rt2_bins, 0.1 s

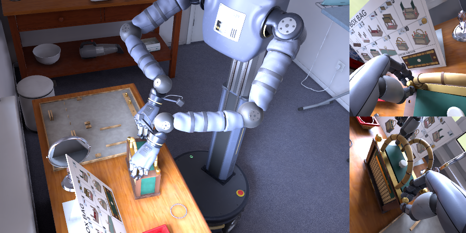R 488 -49 146, 0 -1 -100, 99 15 0, 8, tips 15 35 124, 24 58 125, 6 58 125, -10 43 56, -22 42 51. L 645 71 145, 0 0 -100, -100 -5 0, 7, tips 14 -36 124, 24 -58 126, 4 -57 125, -10 -40 59, -21 -40 53. Base. Camera 1247 684 1202, -58 -46 -67, -68 73 9

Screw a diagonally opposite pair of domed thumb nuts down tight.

0 128 128 128 128 128 128 255 128 128 128 128 128 128 128 128 128 128 128 128 128 128 128 128 128 128 128 128 128 255 128 128 128 128 128 128 128 128 128 127 127 128 128 127 127 128 128 128
